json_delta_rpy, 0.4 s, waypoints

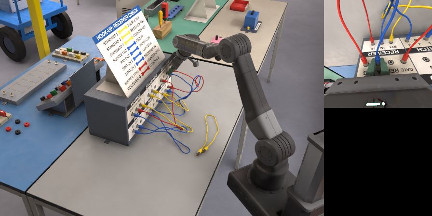R 773 105 171, 37 30 -88, -64 77 0, 13. Camera -656 863 1136, 72 -36 -60, -44 -90 0

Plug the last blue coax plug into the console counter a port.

{"arm": {"position": {"x": 1.0, "y": 0.2, "z": -1.0}, "rotation": {"roll": 0.1, "pitch": -0.2, "yaw": 0.0}, "grip": 0.28}}
